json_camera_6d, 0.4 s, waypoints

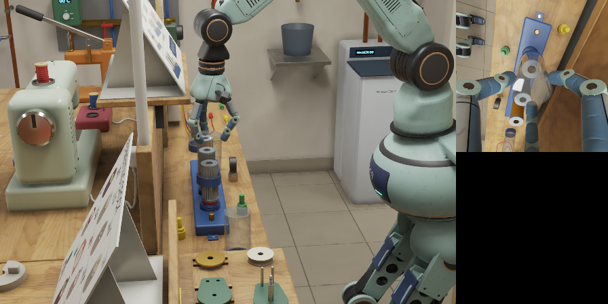R -42 -41 1608, -3 93 36, -99 -9 15, 51, tips 0 -34 146, 29 17 146, -30 17 146. Base. Camera 747, -2 -93 -37
{"arm": {"position": [-0.042, -0.041, 1.608], "rotation": [-0.169, 0.346, -0.923, -0.985, -0.090, 0.146], "gripper": 0.051, "thumb": [0.000, -0.034, 0.146], "index": [0.029, 0.017, 0.146], "middle": [-0.030, 0.017, 0.146]}, "base": [0.000, 0.000, 0.000]}

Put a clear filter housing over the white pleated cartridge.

{"arm": {"position": [-0.043, -0.002, 1.623], "rotation": [-0.170, 0.346, -0.923, -0.986, -0.065, 0.157], "gripper": 0.037, "thumb": [0.000, -0.015, 0.139], "index": [0.006, 0.004, 0.136], "middle": [-0.007, 0.002, 0.136]}, "base": [0.000, 0.000, 0.000]}
